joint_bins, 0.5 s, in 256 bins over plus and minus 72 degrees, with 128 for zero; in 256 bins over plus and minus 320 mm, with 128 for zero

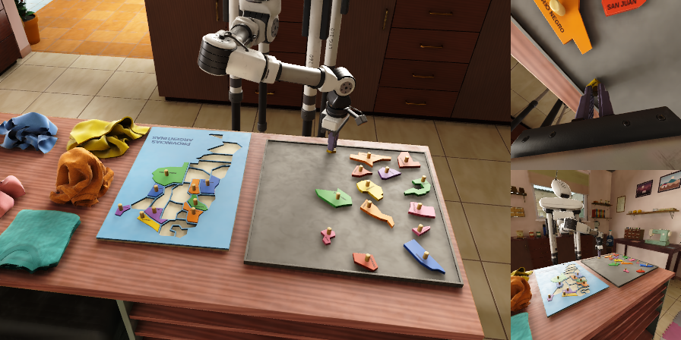R joints 0 100 -103 128 -90 74 44, 412 332 812, 0 0 -100, 99 -10 0, 9. Torso joints 604. Base. Camera 1524 566 1631, -70 -32 -64, -41 91 1

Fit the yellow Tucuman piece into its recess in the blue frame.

137 133 135 129 136 131 128 1 128 128 128 128
